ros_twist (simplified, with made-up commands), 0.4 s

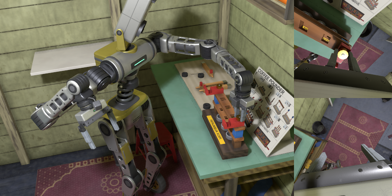R 336 -471 422, 42 0 -91, 0 -100 0, 110. L 595 123 231, 0 0 -100, 91 -42 0, 31. Base. Camera 1027 -1013 1162, -54 62 -57, 78 62 -7

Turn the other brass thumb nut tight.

right_twist: {linear: {x: 0.000, y: 0.000, z: 0.000}, angular: {x: 0.00, y: 0.00, z: 0.00}}
right_gripper: {position: 0.110}
left_twist: {linear: {x: 0.000, y: 0.000, z: 0.000}, angular: {x: 0.00, y: 0.00, z: -1.65}}
left_gripper: {position: 0.027}
cmd_vel: {linear: {x: 0.000, y: 0.000}, angular: {z: 0.000}}
